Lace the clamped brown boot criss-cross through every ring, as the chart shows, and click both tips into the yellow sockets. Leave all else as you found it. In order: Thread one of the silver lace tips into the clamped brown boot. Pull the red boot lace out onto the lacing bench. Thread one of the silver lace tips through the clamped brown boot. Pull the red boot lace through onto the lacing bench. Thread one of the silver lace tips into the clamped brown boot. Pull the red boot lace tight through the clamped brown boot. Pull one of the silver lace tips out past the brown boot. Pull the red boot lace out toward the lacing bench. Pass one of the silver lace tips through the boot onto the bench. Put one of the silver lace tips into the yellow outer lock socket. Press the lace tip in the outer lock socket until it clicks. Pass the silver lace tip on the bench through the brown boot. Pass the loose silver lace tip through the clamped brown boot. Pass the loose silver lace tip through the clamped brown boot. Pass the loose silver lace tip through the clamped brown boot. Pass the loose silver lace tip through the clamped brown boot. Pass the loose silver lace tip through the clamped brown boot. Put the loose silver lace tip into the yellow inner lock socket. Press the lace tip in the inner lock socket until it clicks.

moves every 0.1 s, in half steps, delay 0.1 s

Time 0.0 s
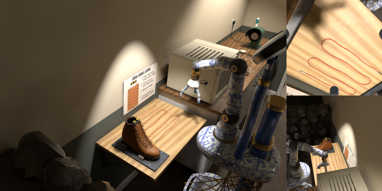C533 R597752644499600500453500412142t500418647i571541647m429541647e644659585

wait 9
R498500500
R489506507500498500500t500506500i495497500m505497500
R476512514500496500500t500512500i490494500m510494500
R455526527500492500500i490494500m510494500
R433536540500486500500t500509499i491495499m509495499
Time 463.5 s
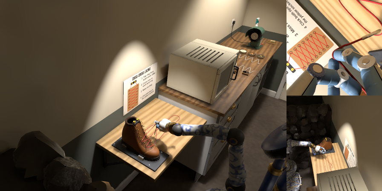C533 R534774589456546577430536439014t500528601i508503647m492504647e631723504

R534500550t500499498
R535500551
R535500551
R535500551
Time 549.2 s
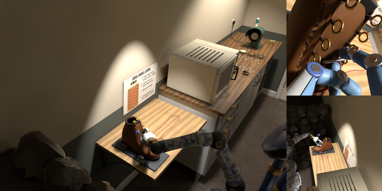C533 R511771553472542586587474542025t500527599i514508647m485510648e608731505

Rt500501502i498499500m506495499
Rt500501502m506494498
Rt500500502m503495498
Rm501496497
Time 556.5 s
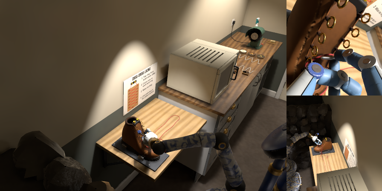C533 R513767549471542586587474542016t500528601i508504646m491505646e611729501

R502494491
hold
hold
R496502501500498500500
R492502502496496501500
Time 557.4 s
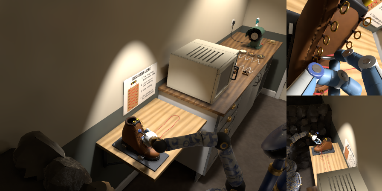C533 R511765546465548581586481548016t500529601i508504646m491505646e613728501

R482482474471482517500
R480484476473482517500
R475490479480488513500
R471496480488492509500
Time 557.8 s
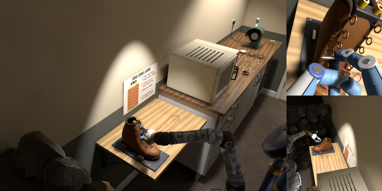C533 R507762540450558565580501560016t500528601i508504646m491505646e619725501

R465502483
R466504487
R464506488
R464506486
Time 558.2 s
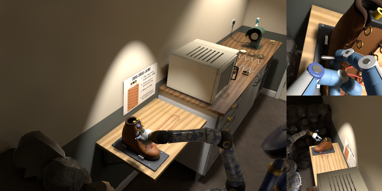C533 R500762536446559560578508563016t500529601i508504646m491505646e615727502

R464506486
R464506486
R464506486
R466504487
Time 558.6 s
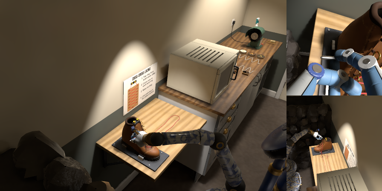C533 R493763533446559560578508563016t500528601i508504646m491505646e607731503

R469504489
R475504491
R486504495
hold
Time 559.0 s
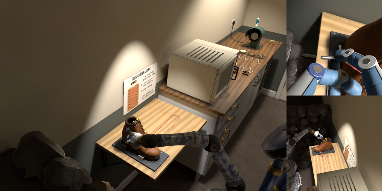C533 R486764531446559560578508563016t500528601i508504646m491505646e600735502

R500498500
hold
hold
R500500500503494495500
R502498500506488488500
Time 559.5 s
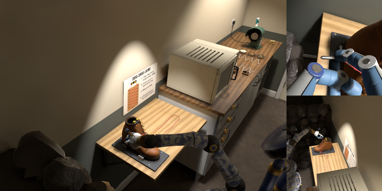C533 R486765530446559560578508563016t500528601i508504646m491505646e600735502

R504498501511478477500
R507498503519468467500
R509498502523456458500
R511498502526450453500e503504522
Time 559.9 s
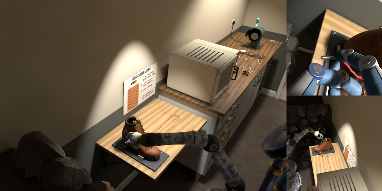C533 R486764530446562557567491573016t500528601i508504646m491505646e600735504

R511498504528446452500
R511498504528444454500
R513498501526442455500
R511498502526442455500
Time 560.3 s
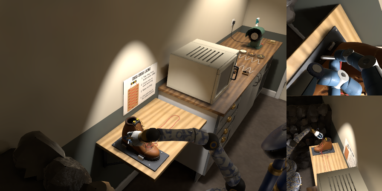C533 R489764531448569550528458587016t500529601i508504646m491505646e601736508

R509498504527440457500
R511500502527438459500
R513498503528438461500
R511498502530438462500
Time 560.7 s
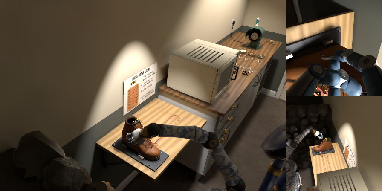C533 R491764531450575542476441577016t500528601i508504646m491505646e601737511

R509498504534438461500e493510514
R509498502540440460500e490510509
R508498506548444458500e487508497
R507494504554448459500e489504486
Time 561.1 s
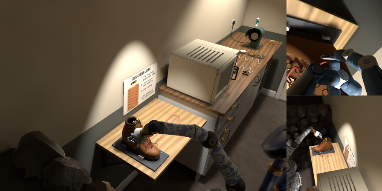C533 R493764531453579540432439541016t500529601i508504646m491505646e600738513

R505496505557450456500
R505496505557450454500
R506496507552450457500
R509496512544448461500
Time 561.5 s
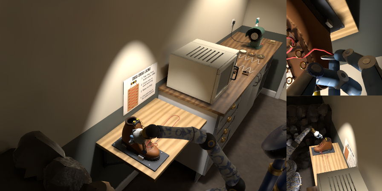C533 R494763533459573554410458489016t500528601i508504646m491505646e598739510

R510500516527444475500
R513504520512440489500
R515504521502438501500e593464548
R513504520498438509500
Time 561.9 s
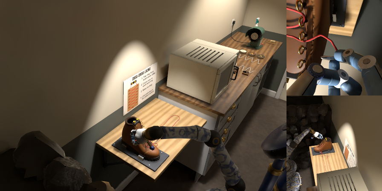C533 R496763536450569552418481446016t500528601i508504646m491505646e607734513

R511506520499438515500
R511506520503440520500
R510504518505446521500
R510502516505456521500
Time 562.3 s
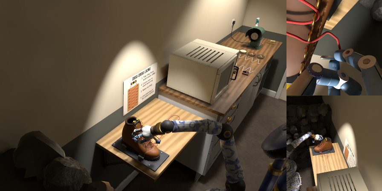C533 R498764539427563527450477417016t500529601i508504646m491505646e625730523

R507502511504470518500
R504500507503482512500
R501500504501490506500
hold
